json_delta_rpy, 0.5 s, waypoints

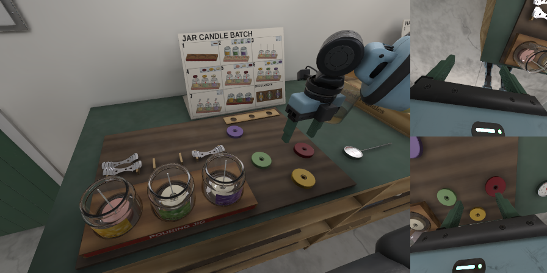R 475 -365 92, -1 0 -100, 0 -100 0, 71. L 404 302 192, 0 1 -100, -1 -100 -1, 98. Base. Head -16 42. Camera 211 -23 404, 71 -20 -68, -28 -96 0

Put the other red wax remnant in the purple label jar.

{"right": {"position": {"x": 7.1, "y": -43.9, "z": -25.7}, "rotation": {"roll": -0.2, "pitch": -0.2, "yaw": -0.1}}, "left": {"position": {"x": 0.1, "y": 0.0, "z": 0.1}}, "base": {"forward": 0.0, "left": -0.2, "turn_left": 0.0}, "head": {"pan": 0.2, "tilt": -0.1}}
